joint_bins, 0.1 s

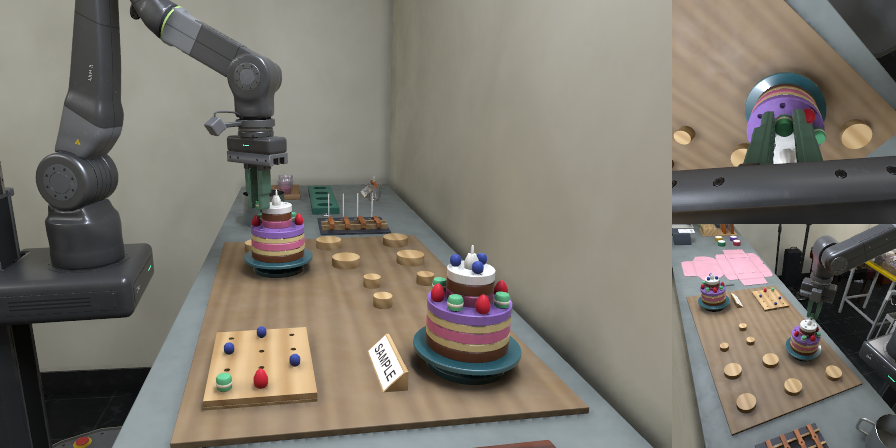R joints 18 22 97 0 61 -61, 429 -188 154, 0 0 -100, -69 73 0, 17. Torso joints 449. Base. Camera 423 -1140 357, 15 96 -25, 99 -16 0

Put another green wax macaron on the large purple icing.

128 131 130 128 123 128 25 128 128 128 128
